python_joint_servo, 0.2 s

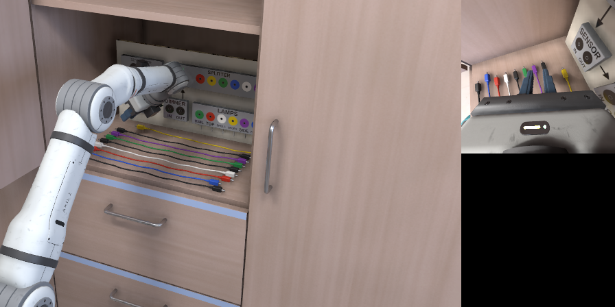R joints 1 34 68 49 72 -90, 726 153 72, 18 72 -67, 97 -25 -1, 19. Torso joints 316. Base. Camera -530 -619 655, 85 31 -43, 36 -93 5
arm.servo_j([0.011, 0.600, 1.189, 0.861, 1.254, -1.569])
arm.gripper.move(0.019)
torso.move(0.316)
base.move(0.000, 0.000, 0.000)

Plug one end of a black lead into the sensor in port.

arm.servo_j([-0.004, 0.741, 0.990, 0.856, 1.391, -1.622])
